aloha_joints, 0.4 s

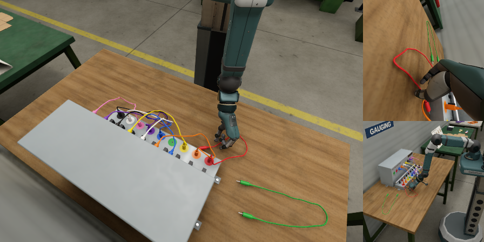R joints -18 73 98 -34 -36, 598 164 835, 29 -28 -91, 69 72 0, 9, tips 15 30 124, 15 64 126, 6 44 74. Torso joints 829. Camera 929 135 1447, -51 -20 -83, -35 94 -1
[-0.309, 1.274, 1.707, -0.592, -0.636, 0.10, 0.015, 0.030, 0.124, 0.015, 0.064, 0.126, 0.006, 0.044, 0.074, 0.829]

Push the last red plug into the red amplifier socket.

[-0.309, 1.276, 1.706, -0.591, -0.636, 0.00, 0.015, 0.037, 0.124, 0.016, 0.055, 0.126, 0.006, 0.044, 0.074, 0.828]
